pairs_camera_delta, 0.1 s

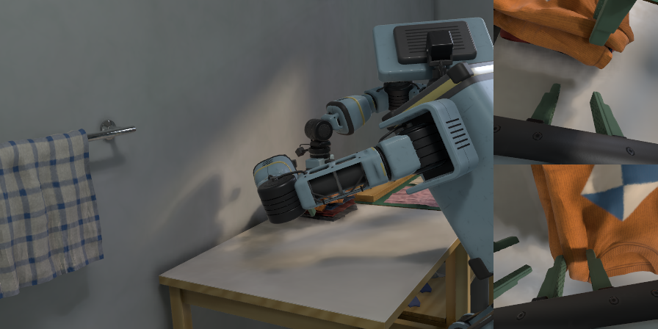R 243 94 1822, 7 98 18, 56 -19 81, 31. L 181 145 1756, 42 63 65, 82 4 -57, 45. Base. Camera 1280, -7 -98 -18

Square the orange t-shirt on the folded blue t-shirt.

R: position x=+0 y=+0 z=+0 rotation rx=+0.0 ry=-0.1 rz=+0.0 grip=-3 | base forward=+0 left=+0 turn_left=+0.0
